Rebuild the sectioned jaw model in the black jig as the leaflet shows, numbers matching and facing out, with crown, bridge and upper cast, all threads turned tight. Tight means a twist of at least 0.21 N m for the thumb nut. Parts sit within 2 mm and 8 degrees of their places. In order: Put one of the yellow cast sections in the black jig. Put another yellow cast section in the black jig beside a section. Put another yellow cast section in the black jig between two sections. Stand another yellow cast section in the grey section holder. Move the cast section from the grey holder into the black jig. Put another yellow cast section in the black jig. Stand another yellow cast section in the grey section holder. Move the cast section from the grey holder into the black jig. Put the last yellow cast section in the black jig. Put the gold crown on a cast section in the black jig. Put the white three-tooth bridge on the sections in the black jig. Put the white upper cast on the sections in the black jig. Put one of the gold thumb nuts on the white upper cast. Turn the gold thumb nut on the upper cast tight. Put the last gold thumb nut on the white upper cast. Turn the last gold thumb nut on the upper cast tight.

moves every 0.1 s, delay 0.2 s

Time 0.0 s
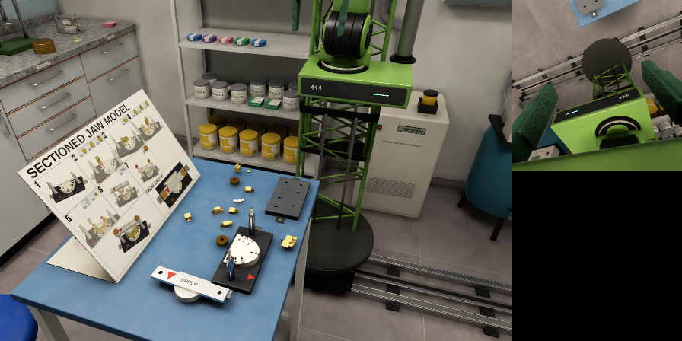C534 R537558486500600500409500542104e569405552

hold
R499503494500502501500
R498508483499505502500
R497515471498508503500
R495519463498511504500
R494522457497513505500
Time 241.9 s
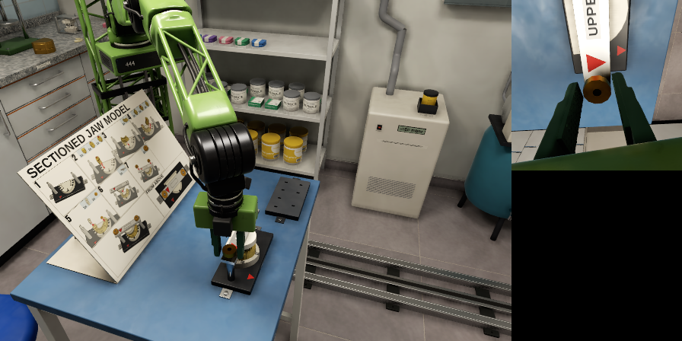C534 R485642379500600500599500488036e441539478

R500501500
hold
R500500500500500500468
hold
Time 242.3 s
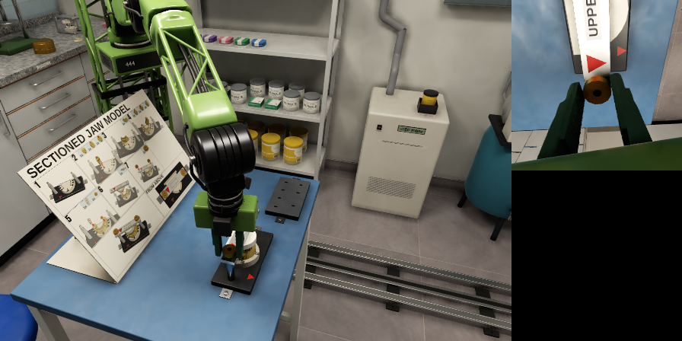C534 R485642379500600500599500488032e441539478

R500500500
hold
hold
hold
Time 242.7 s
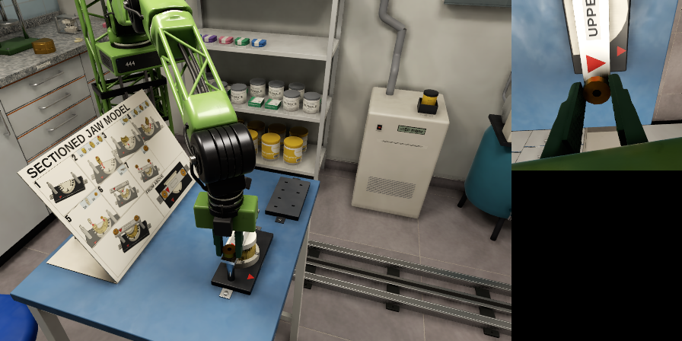C534 R485642379500600500599500488028e441539478

R500500500500517500500
R500500500500534500500
R500500500500540500500
R500500500500540500500
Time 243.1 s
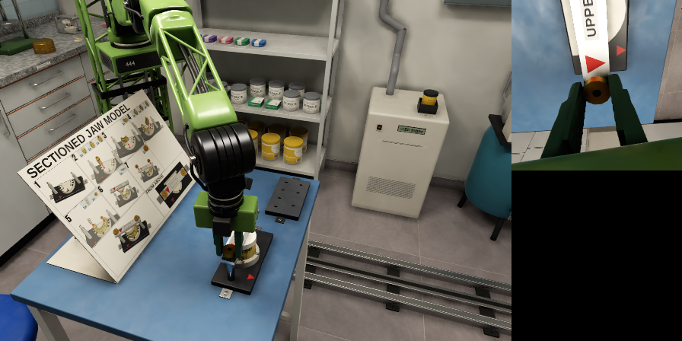C534 R486642379500600500598500479027e441539478

R500500500500541500500
R500500500500541500500
R500500500500540500500
R500500500500540500500
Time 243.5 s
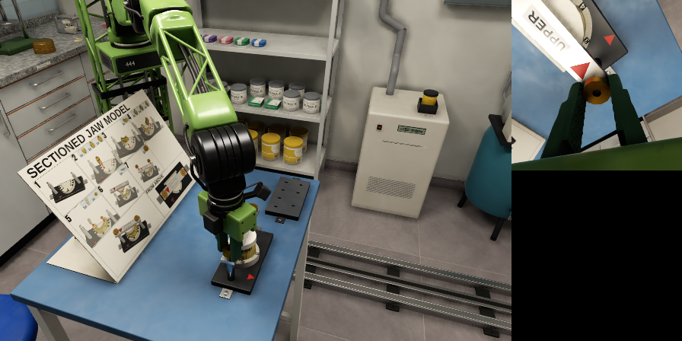C534 R486642379500600500568500427027e441539478

R500500500500540500500
R500500500500541500500
R500500500500541500500
R500500500500540500500
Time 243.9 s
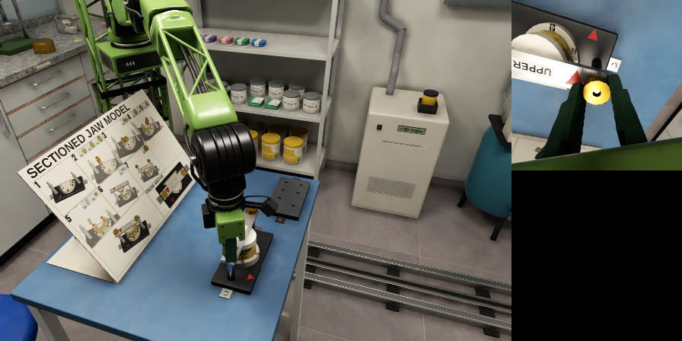C534 R486642379500600500515500401027e441539478

R500500500500540500500
R500500500500540500500
R500500500500541499500
R500500500500541499500
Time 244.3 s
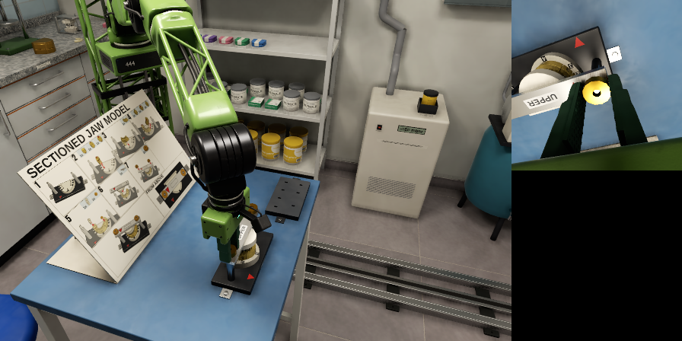C534 R486642379500600500456500410027e441539478

R500500500500540500500
R500500501500540500500
R500499501500541500500
R500499501501541500500
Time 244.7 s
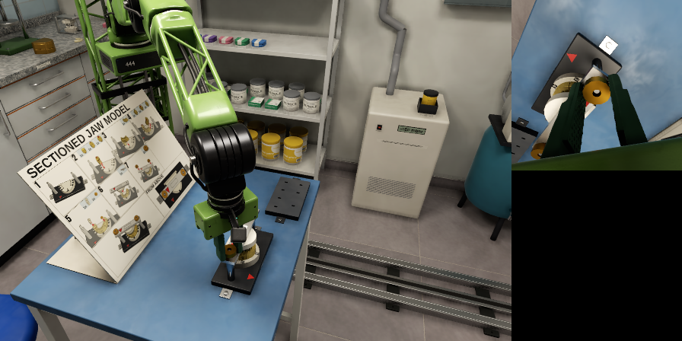C534 R486642379500600500413500451027e441539478

R500499501500540500500
R500499500500540500500
R500499501500540499500
R500499500500540499500
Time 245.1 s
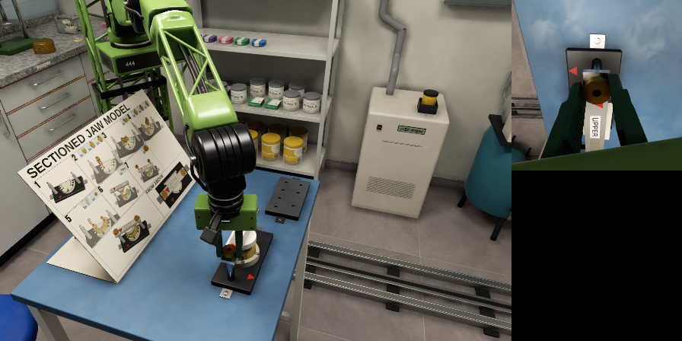C534 R485642379500600499400500510027e441538478

R500499501501541499500
R500499501500541499500
R500499500500540500500
R500499500500540500500
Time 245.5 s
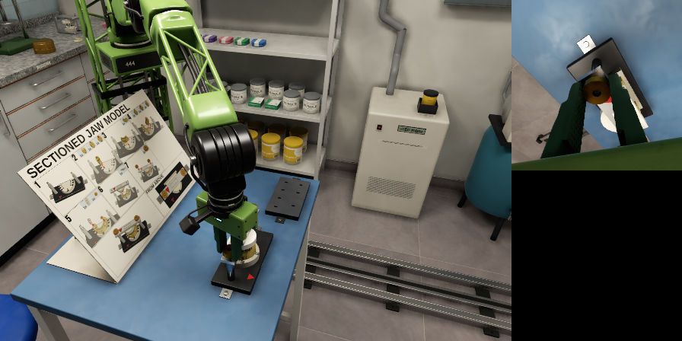C534 R485642379500600500423500564027e441539478

R500499500500541499500
R500499500500541500500
R500499500500540500500
R500499500500540500500
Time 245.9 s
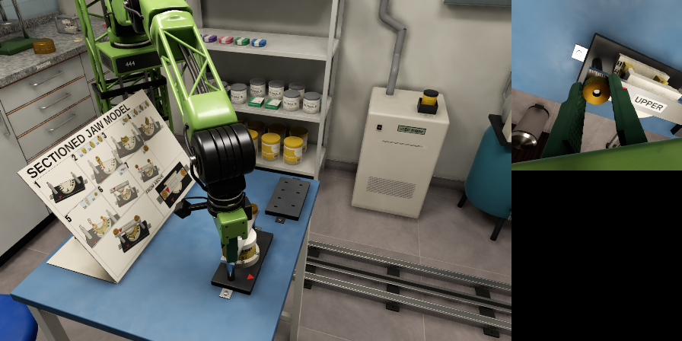C534 R485642379500600500474500596027e441539478

R500499500500540500500
R500499500500540500500
R500499500500541500500
R500499500500541500500
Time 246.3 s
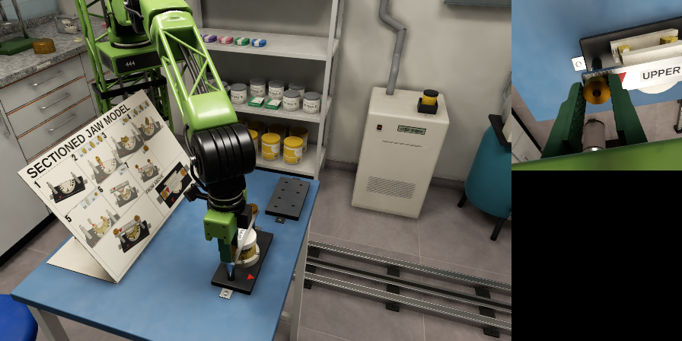C534 R485642379500600500533500594027e441539478

R500499500500530500500
R500499500500513500510
R500499500500503500508
hold
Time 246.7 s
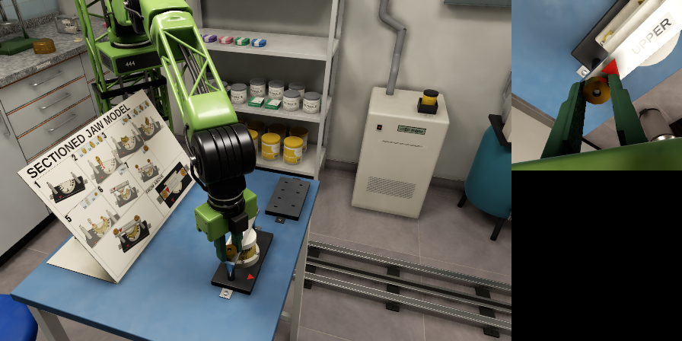C534 R485642379500600500577500563027e441539478

hold
hold
R500500500500489500500
R500500500500473500500
R500500500500463500500
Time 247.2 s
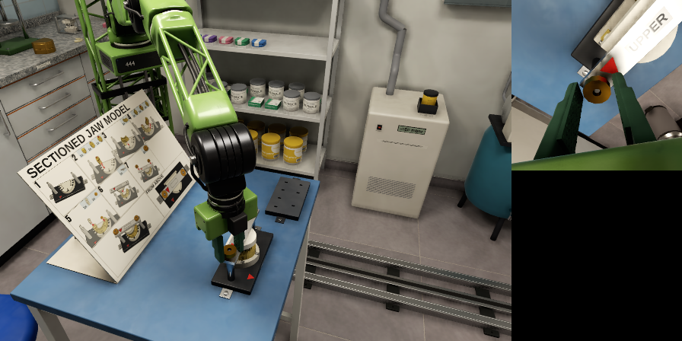C534 R485642379500600500579500561036e441539478

R500500500500460500500
R500500500500460500500
R500500500500460500500
R500500500500459500500
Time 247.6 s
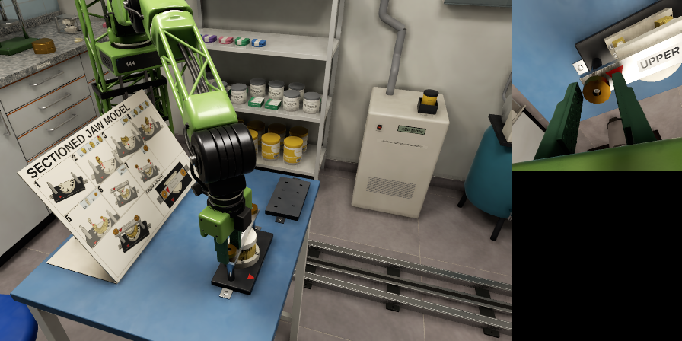C534 R485642379500600500541500591036e441539478

R500500500500459500500
R500500500500460500500
R500500500500460500500
R500500500500460500500
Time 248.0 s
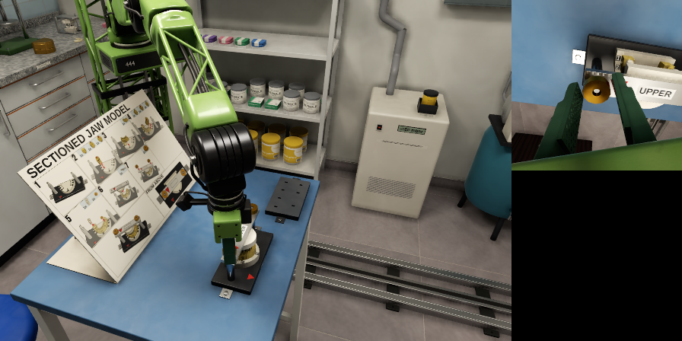C534 R485642379500600500482500598036e441539478

R500500500500460500500
R500500500500460500500
R500500500500459500500
R500500500500459500500
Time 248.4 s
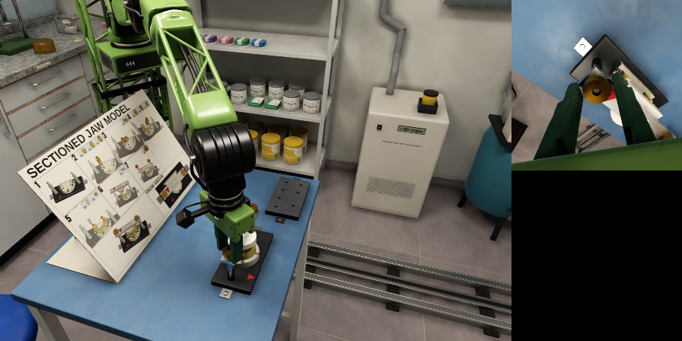C534 R485642379500600500430500571036e441538478

R500500500500460500500
R500500500500460500500
R500500500500460500500
R500500500500460500500
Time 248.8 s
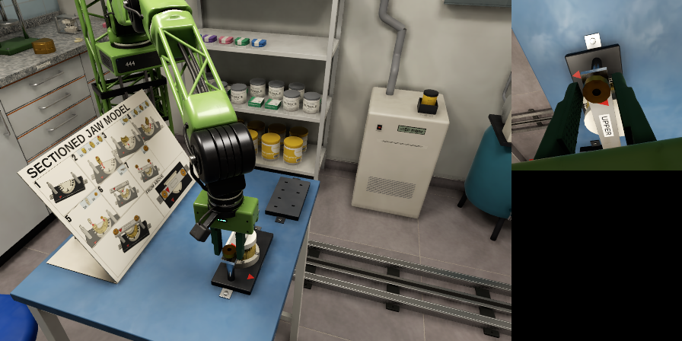C534 R485642379500600500402500518036e441538478

R500500500500460500500
R500500500500459500500
R500500500500459500500
R500500500500460500500
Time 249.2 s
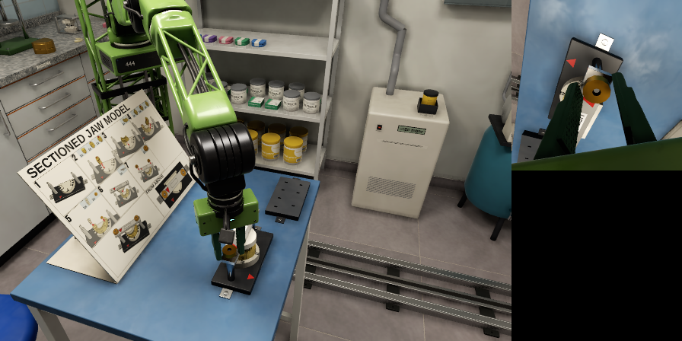C534 R485642379500600500409500460036e441539478

R500500500499460500500
R500500500499460500500
R500500500500460500500
R500501500500459501500
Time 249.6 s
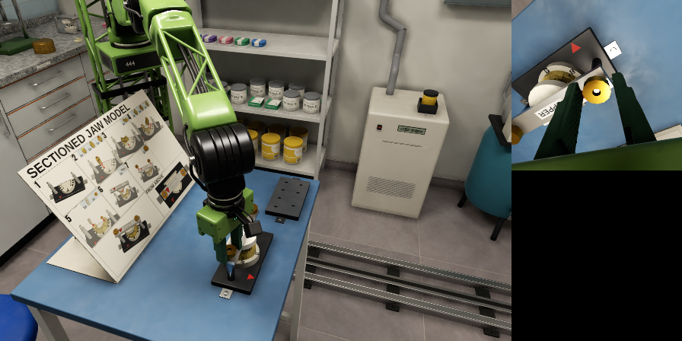C534 R485642379501600500448500415036e441538478

R500501500500459500500
R500499501500460500500
R499500500500460500500
R500500500500460500500
